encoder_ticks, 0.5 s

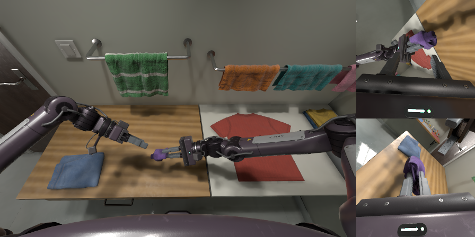R joints 73 40 -126 101 15 23 -169, 392 53 974, 0 96 -29, 68 22 70, 12. L joints 30 60 -36 106 -73 26 84, 399 140 1050, -13 -81 -57, 58 41 -71, 65. Torso joints 850. Base. Head 0 52. Camera 131 1 1554, 61 0 -79, 0 -100 0
2876,2502,615,3192,2217,2311,122,12,2386,2735,1640,3255,1216,2338,3001,65,850,0,0,2048,2049,2639

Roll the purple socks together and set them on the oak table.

2877,2490,611,3185,2212,2298,109,9,2610,2680,1425,3200,1146,2304,2852,74,850,0,0,2048,2049,2638
